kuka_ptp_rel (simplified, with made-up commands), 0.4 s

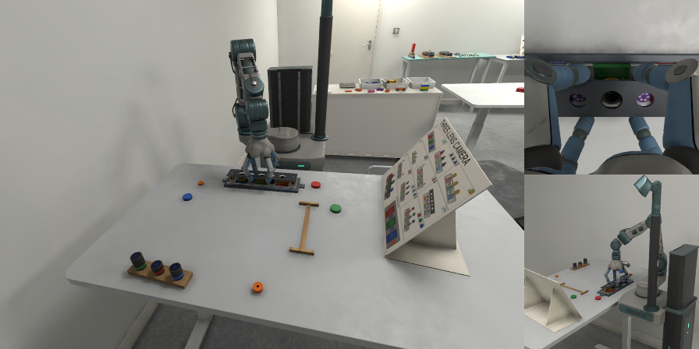R joints 85 -110 1 130 1 48 -20, 329 -49 48, 0 -1 -100, 71 71 0, 77, tips 0 -48 157, 48 0 157, 0 48 157, -48 0 157. Torso joints 580. Base. Camera 1165 189 568, -82 -23 -52, -23 97 -7

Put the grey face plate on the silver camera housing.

PTP_REL {A1 -0.17, A2 0.17, A3 1.06, A4 0.76, A5 -0.02, A6 -1.82, A7 0.03}
GRIP(62.7)
